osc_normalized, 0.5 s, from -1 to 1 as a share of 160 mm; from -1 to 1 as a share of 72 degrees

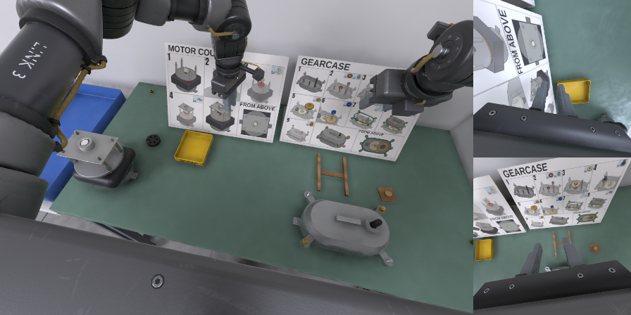R 534 -220 335, 50 5 -87, 10 -100 0, 41. L 630 132 180, -1 0 -100, -93 37 1, 20. Base. Head 11 57. Camera 127 14 676, 53 10 -84, 19 -98 0

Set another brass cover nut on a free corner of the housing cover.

[0.007, -0.006, -0.003, 0.000, 0.000, 0.000, 0.26, 0.009, -0.010, -0.007, 0.000, 0.000, 0.000, 0.64, -0.002, -0.001, -0.170, 0.000, 0.000]
